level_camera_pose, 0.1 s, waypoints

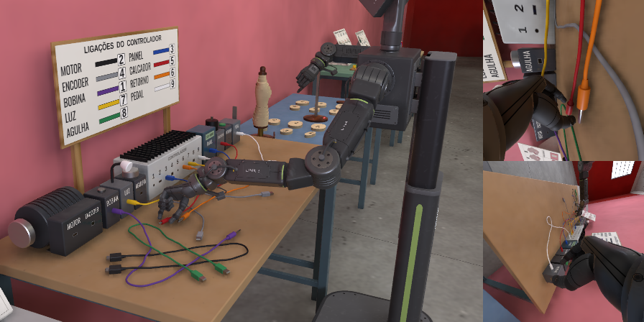R 259 428 2172, -55 81 18, -31 0 -95, 14, tips 12 21 104, 13 58 105, 6 36 62, -8 34 55, -18 33 50. L -201 637 1327, -42 71 -57, 81 1 -58, 18, tips 12 -18 104, 13 -60 106, 6 -37 62, -8 -34 55, -18 -33 50. Base. Camera 652, 1 33 94, 100 -2 0
R565607793445581518469500405014t500500500i500500500m500500500r500500500l500500500 L450659582458571443581501442018t500500500i500500500m500500500r500500500l500500500 B500500500

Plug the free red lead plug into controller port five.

R565607793445582518469500405014i500499500l501500499 L449661582458570443581501442017t501499500r500500499
